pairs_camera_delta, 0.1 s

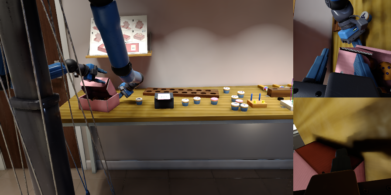R -203 8 1475, -66 60 45, 67 74 0, 0. L -264 -124 1302, 64 20 74, -12 98 -16, 52. Base. Camera 493, -4 -95 -31

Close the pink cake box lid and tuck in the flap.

R: position x=+0 y=+0 z=+1 rotation rx=-0.1 ry=+0.0 rz=+0.0 | L: position x=-2 y=+34 z=+1 rotation rx=-1.6 ry=-0.2 rz=+0.7 grip=-6 | base forward=+0 left=+0 turn_left=+0.0
